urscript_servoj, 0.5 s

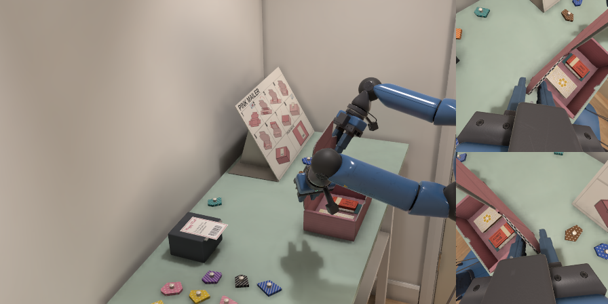R joints -10 23 78 35 -82 -63, 604 10 149, 17 61 -77, 96 -27 0, 28. L joints 26 -2 110 34 -86 -55, 503 286 149, 53 -36 -77, -55 -83 0, 24. Torso joints 738. Base. Camera -292 1345 964, 64 -62 -45, -71 -70 -6
servoj([-0.1831, 0.3948, 1.3528, 0.6140, -1.4271, -1.1021]) # right
rq_move(180) # right
servoj([0.4578, -0.0316, 1.9141, 0.5884, -1.5030, -0.9674]) # left
rq_move(190) # left
set_torso([0.738])
set_base([0.000, 0.000, 0.0000])

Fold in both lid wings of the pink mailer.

servoj([-0.3709, 0.1612, 1.6674, 0.2293, -1.1443, -0.3474]) # right
rq_move(245) # right
servoj([0.1464, -0.2258, 2.0884, 0.0968, -1.1552, -0.1497]) # left
rq_move(247) # left
set_base([0.000, 0.000, -0.0002])
